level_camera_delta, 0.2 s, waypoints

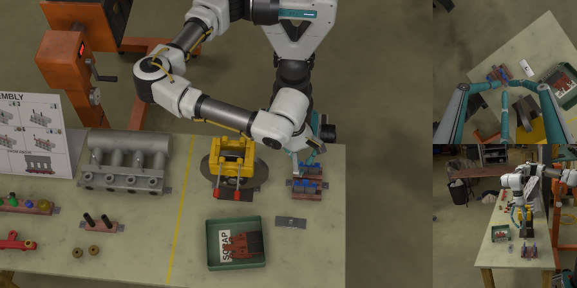R 132 1329 734, 16 99 2, -94 16 -29, 20, tips 0 -17 199, 14 8 199, -14 8 199. Camera 2319, -7 85 52, 100 8 0

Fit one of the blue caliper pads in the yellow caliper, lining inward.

R516561516499495511499t500501500i500501500m500499500
